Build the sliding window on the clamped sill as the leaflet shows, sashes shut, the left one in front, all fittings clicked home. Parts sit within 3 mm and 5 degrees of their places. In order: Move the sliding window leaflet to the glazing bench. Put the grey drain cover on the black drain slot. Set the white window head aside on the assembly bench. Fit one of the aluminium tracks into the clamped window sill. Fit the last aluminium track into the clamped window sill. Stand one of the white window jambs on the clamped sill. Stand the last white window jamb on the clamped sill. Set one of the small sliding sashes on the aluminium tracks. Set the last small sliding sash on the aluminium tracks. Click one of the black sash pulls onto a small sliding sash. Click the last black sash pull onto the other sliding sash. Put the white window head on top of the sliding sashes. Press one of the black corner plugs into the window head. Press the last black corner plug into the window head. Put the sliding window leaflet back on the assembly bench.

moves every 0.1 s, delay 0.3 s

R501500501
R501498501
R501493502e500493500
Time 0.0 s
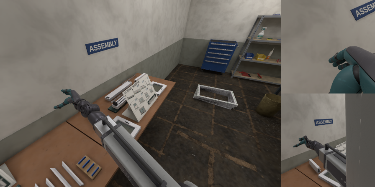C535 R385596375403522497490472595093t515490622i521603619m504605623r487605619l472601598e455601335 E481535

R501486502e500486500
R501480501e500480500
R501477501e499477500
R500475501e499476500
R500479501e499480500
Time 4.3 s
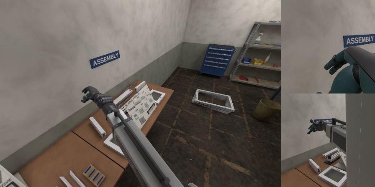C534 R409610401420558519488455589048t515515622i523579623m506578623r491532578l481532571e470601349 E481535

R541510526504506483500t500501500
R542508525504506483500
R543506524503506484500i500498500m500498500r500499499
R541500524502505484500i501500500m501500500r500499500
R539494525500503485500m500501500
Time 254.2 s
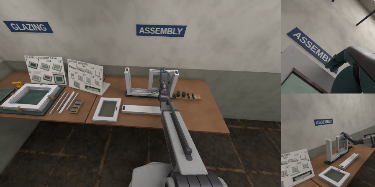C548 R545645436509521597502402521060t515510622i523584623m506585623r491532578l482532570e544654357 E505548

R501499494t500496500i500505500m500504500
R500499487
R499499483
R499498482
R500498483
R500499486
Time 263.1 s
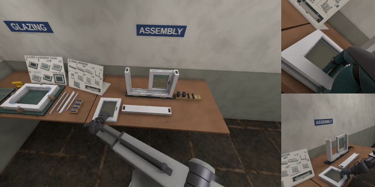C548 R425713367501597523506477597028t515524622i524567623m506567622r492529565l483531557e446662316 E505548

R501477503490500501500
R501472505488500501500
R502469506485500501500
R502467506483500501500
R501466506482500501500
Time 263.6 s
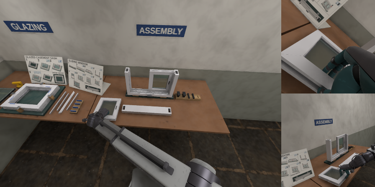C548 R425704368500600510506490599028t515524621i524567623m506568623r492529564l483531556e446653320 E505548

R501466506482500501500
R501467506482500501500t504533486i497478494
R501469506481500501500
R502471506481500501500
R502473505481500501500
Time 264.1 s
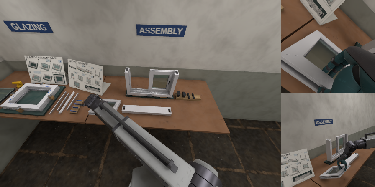C548 R425687369499597477506523597028t515525621i524568623m506568623r492529564l483531556e446631335 E505548

R502475505481500501500
R501477505482500501500
R501480504484500501500
R502480504486500501500
R501476502491500501500
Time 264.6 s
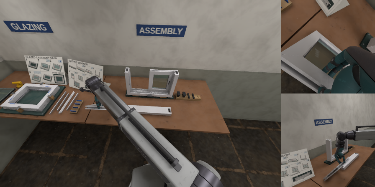C548 R425672370497583444505556582028t515525621i525568623m506568623r492529564l483531556e446616355 E505548

R501469501
R501471501500497501500
R502479501501492503500
R502488501502487505500
R503495502503484506500t505532487i496476493m500480492
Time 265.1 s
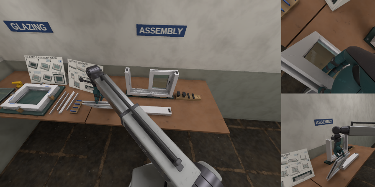C548 R425658370496571430504570571028t514525621i525568623m506569623r492529564l483531556e446606366 E505548

R503500502504483507500
R504501502504483507500
R504502502504483507500
R505502502505483506500
R505502503505483506500
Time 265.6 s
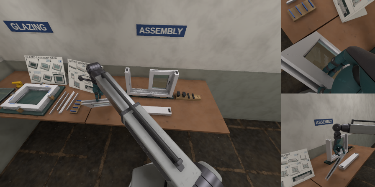C548 R426655371507574433477566571028t515525621i524568623m508569623r492529564l483531556e448602366 E505548

R505502503505483506500
R505503503506484506500
R506503503507484506500
R506502504507483505500
R506502504507483505500
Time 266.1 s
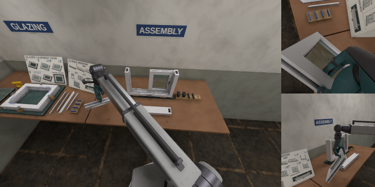C548 R428657372520580444448557563028t516525621i524569623m508568623r492529564l483531556e452603365 E505548

R506502504507483505500
R507502504507483504500
R507502504507484503500
R507502504507483503500
R508502504507483503500
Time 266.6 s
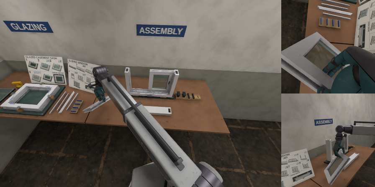C548 R432660375528588462425545548029t516525621i524569623m508568623r492529564l483531556e456605363 E505548

R508501504508484503500
R509500504508483502500
R509500504508483501500
R510500504507484501500
R511499504507484500500
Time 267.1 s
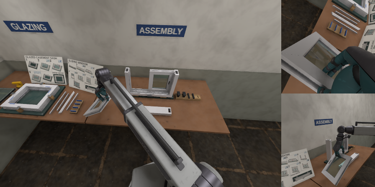C548 R435662377534593485411537527028t516525621i524568623m508569624r492529564l483531556e459607361 E505548

R511499504508483499500
R512498504508483498500
R513496503507484498500t505531487m497479490
R514495503507484497500
R515495503507484496500
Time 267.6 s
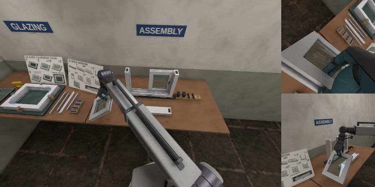C548 R441663380537592510407537502028t515525621i524568623m508569624r492529564l483531556e463608359 E505548

R516494503506484495500
R518492502506484493500
R519491502506485493500
R520490502506486492500
R522489503506486491500
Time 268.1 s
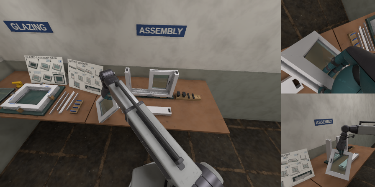C548 R449661383539585534415547479028t514525621i523568623m506569624r492529564l483531556e467606355 E505548

R524488503505486491500
R525486503505486490500
R527485504505487489500
R529484505505488489500
R532483507505487488500
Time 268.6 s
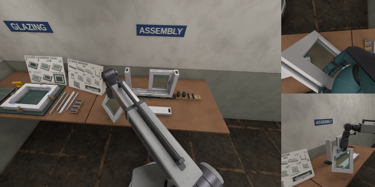C548 R461655385541573555433565463028t514525621i523568623m506569624r492529564l483531556e471603351 E505548

R534482509506487488500
R535483511506487489500
R536484515506487490500
R536485519507487491500
R536487522509486493500
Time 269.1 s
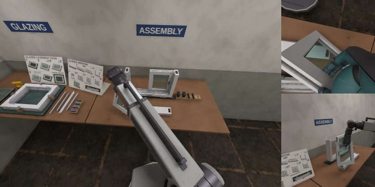C548 R478646389539557573460581457028t514525621i523568623m506569623r492529564l483531556e479599347 E505548

R535488525510485494500
R534490528510486494500
R533492532510487495500
R532494536511487495500
R527497535510490496500
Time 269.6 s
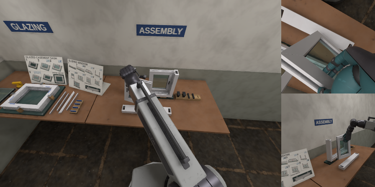C548 R496639402524540589484592463028t515525621i523568623m506568623r492529564l483531556e495598346 E505548

R520501532507494498500
R512504527505496499500
R507504520
R503503512
R502501505t504531488
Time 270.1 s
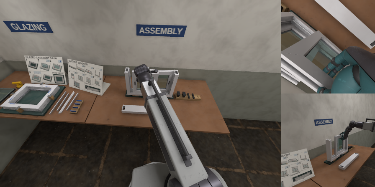C548 R509637420508524597497597476028t516525621i523568623m506568623r492529564l483531556e509601354 E505548

hold
hold
R501499500501500500500
hold
R501499500500500499500
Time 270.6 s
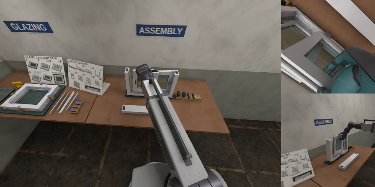C548 R510639424508522597497597478028t516525621i523568623m506568623r492529564l483531556e511603359 E505548

hold
Rt502531488m500481491
R500500502
R499501505499500501500
R498502507
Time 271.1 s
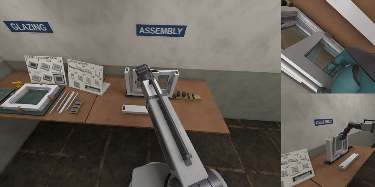C548 R510639424508522597498598478028t516525621i523568623m506567623r492529564l483531556e511604359 E505548

R498503508499500500500
R497503508498500500500
R497503508498500500500
R498503507
R499504504499500500500
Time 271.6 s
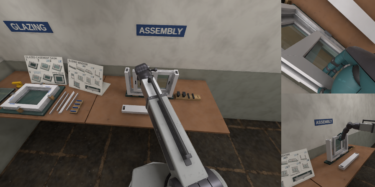C548 R509641428508524597498597476028t515524621i523567623m507568623r492529564l483531556e510604362 E505548

R500504502
R501504500
R502505500
R502505500
R501503500
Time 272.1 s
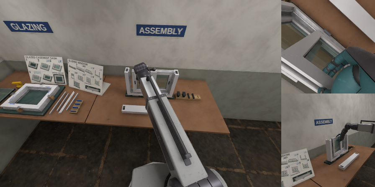C548 R507643430508527596498596474028t515524621i523567623m507568623r492529564l483531556e508605366 E505548

hold
hold
hold
R498498500500501501500
R495498500500501502500
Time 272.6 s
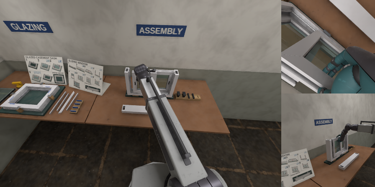C548 R507646430508527596498596474028t515524621i523567623m507568623r492529564l483531556e508608366 E505548

R494498500
R495498501
R495499501
R495499500
R495499500
R495499500
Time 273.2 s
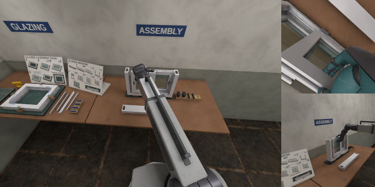C548 R505645430508527596496596473028t514524621i523567623m507568623r492529564l483531556e506607366 E505548

R495499501t505531488
R495499501
R496499500
R498500500
R499502500
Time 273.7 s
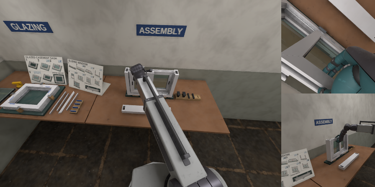C548 R501645431508527596496596473028t515524621i523567623m507568623r492529564l483531556e503607367 E505548

R500502500
R501501500
hold
hold
R501500500t502517495i499489497m499490496r500500499
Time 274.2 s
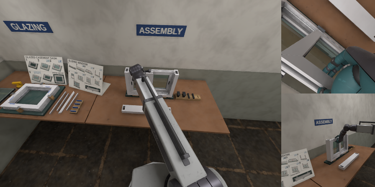C548 R500647431508527596496596473028t515524621i523567623m507568623r492529564l483531556e502608367 E505548

Rt500501500i500501500m500501500r500500501
Rt500499500r499500500
Rr500500499
Ri499500500m500500499r500500499
Rt500499500i500501500m500501500
Rt500496500i500505500m500505500r499500500l500500501
Rt500493500i500510499m500509500r499500503l499500502
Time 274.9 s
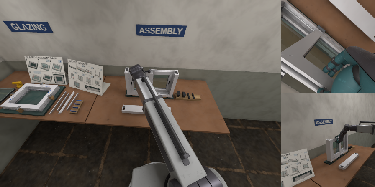C548 R500647431508527596496596474033t515522622i523570623m507570623r493529565l483531557e502608367 E505548

Rt500490500i500511499m500510500r499501509l499500508
Rt500491500i500510500m499510500l500499508
Ri500507500m499507500r500501506l500501509
Rt500498500r500502504
Rr500501503l500502505
Rr500501503l500501502
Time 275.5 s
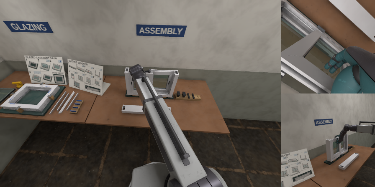C548 R500647431508527596496596474057t515511622i523583623m507582623r492530573l482530564e502608367 E505548

Rl500501502
Rl500501502
hold
Rl500500501
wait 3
R502501501
hold
hold
R501500500
hold
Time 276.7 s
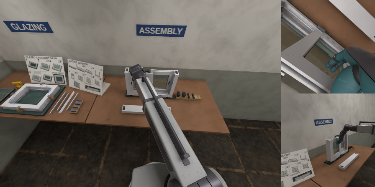C548 R500647431508527596496596474060t515510622i523585623m506585623r492531578l482532570e502608367 E505548

R501500499t500498500i500501500m500502500
R501499494t500496500i500504500m500504500
R500498487
R499498483
R500498482
R501498484
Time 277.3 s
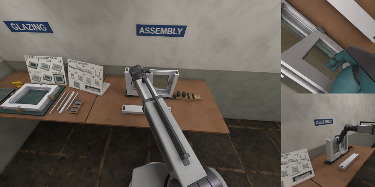C548 R500647429508527596496596474065t515508622i523588623m506588623r492531578l482532570e502608366 E505548

R500498487
R500499493
R501500498
hold
hold
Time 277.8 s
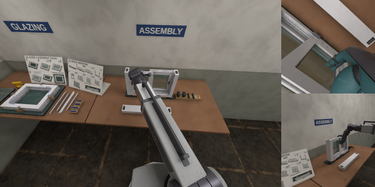C548 R499646420508527596496596474068t515506622i523589623m506589623r492531578l482532570e502608357 E505548

Rt500499500
Rt500496500i498504499m499489499
Rt500490501i495509498m499470490
Rt501487500i494512496m499457476
Rt500488500i494510497m501461469
Rm501478475
Rm501491487
Rm500497494
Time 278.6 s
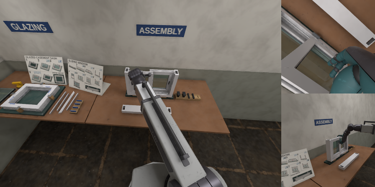C548 R499646420508527596496596474066t515497623i519598621m505559613r492531578l482532570e502608356 E505548

hold
R502500498500501501500t501503500i500497501
R503499493499503503500t501505500i500496502
R506499491497505506500
R510500494496507510500t500504500i500496501
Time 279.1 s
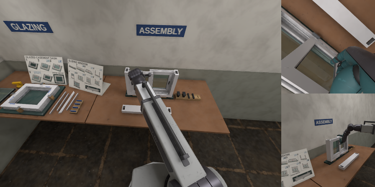C548 R499646420508527596496596474065t514490622i515603619m506537587r492531578l482532570e502608356 E505548

R512500497495509512500t500504500i500496501
R513499498494510513500t500504500
R513498500494511514500t500503500
R513498502494511514500
R512497502494510514500
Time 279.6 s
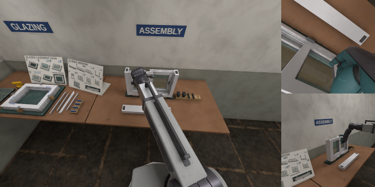C548 R503646416515533593480593470055t515497622i516597620m506536587r492531578l482532570e506605355 E505548

R513496503494510514500i500499500
R514495504494510514500
R513494505494510514500
R514493505495511514500i500502500
R514492505495511514500i500506499
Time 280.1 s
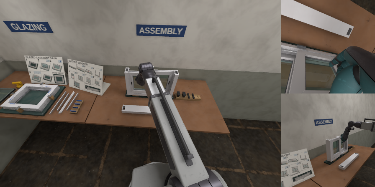C548 R509645416522549584450580467052t515499622i516595621m506536587r492531578l482532570e516601360 E505548

R514491506495510515500t500511500i500495501m501499498r500500498l501500499
R515490507495510515500t499500500i500501500m501500500r499500500l500500501
R517489508495510514500t500498500i500497501l500500501
R518488509495510514500
R519487510496510514500
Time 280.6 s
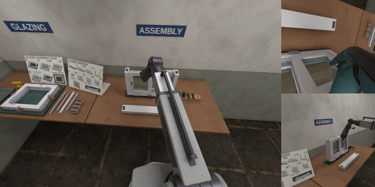C548 R516641418523563574424559473050t515502622i516597620m506536587r492531578l482532570e528596367 E505548

R521486511496511514500r500500499
R525485513496512514500
R528484515497512513500
R531485517498512513500
R535487518499513512500
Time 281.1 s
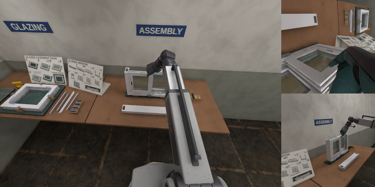C548 R526635422517575563407533486050t515500622i516594621m507536587r491531579l481532571e542591373 E505548

R540490520499514511500
R543493521499515510500
R546497521499516509500
R548502520499516508500
R548507519499516507500
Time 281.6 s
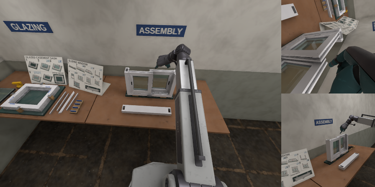C548 R544627431513582556401510509050t515500622i516594621m507536587r491531578l481532571e562587380 E505548

R547512516498517507500
R545516513497517507500
R543520511496517507500
R540523508496516507500
R537526504495515507500
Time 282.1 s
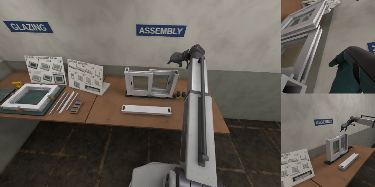C548 R569629441516586548408495539050t515500622i516594621m507536587r491531578l481532571e582591386 E505548

R533527502494515508500
R530529500494515509500
R529529499494515509500
R526529497494514510500
R524530496494514510500
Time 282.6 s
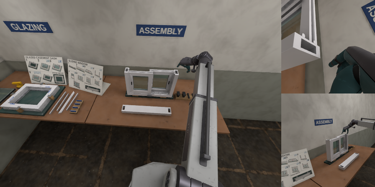C548 R591643445515593535426487566050t515500622i516594621m507536587r491531578l481532571e598601388 E505548

R522530495494513510500
R521530494494513510500
R519530493494513510500
R518531492493513511500
R517531492493513511500
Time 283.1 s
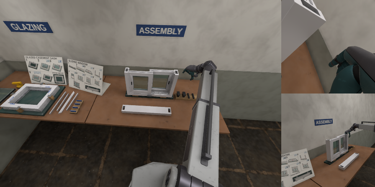C548 R605660442503598521449484585050t515500622i516594621m507536587r491531578l481532571e609615388 E505548

R516531491494513511500
R515532490494513511500
R513532490493513510500
R513533490493513510500
R512534489494512511500
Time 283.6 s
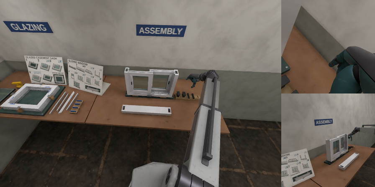C548 R614677437486598510476487596050t515500622i516594621m507536587r491531578l481532571e619630385 E505548

R510533490494511510500
R508529492495509508500
R504524494497506505500
R502515497498503502500
R501506499
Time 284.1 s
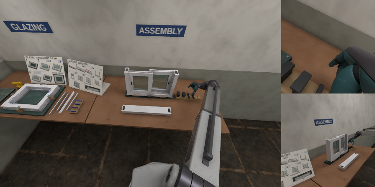C548 R620695431467594503501497600050t515500622i516594621m507536587r491531578l481532571e626646381 E505548

R500501500
hold
hold
R500500501
hold
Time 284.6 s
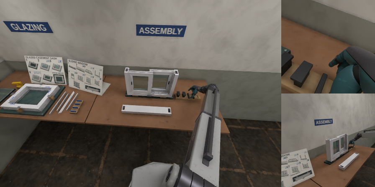C548 R621702429463593502507500600050t515500622i516594621m507536587r491531578l481532571e628652380 E505548

R499500501
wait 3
R499505500501501500500
R499509500
R499511500
R499511500500500501500
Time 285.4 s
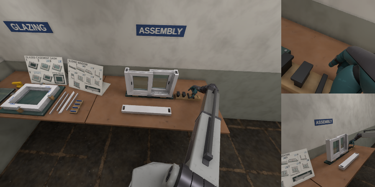C548 R621702429463593502507500600050t515500622i516594621m507536587r491531578l481532571e627652380 E505548

R499510500
R500507500
R500503500
hold
hold
